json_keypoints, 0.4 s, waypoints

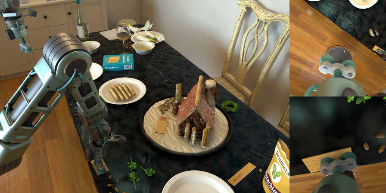R 306 -408 5, -9 6 -99, -64 -77 1, 40. L 490 -22 357, 3 -8 -100, -43 -90 6, 40. Camera -232 -819 802, 75 30 -58, 35 -94 -2
{"right": {"points": [316.8, -415.4, 123.9, 324.6, -385.1, 4.2, 286.5, -431.4, 5.0]}, "left": {"points": [486.6, -12.1, 476.1, 477.2, -49.0, 358.4, 503.1, 5.0, 354.7]}}

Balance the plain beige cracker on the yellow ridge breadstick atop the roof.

{"right": {"points": [316.8, -415.4, 123.8, 311.8, -400.5, 4.4, 299.1, -416.0, 4.6]}, "left": {"points": [486.8, -12.1, 476.1, 477.4, -49.0, 358.4, 503.3, 5.0, 354.7]}}
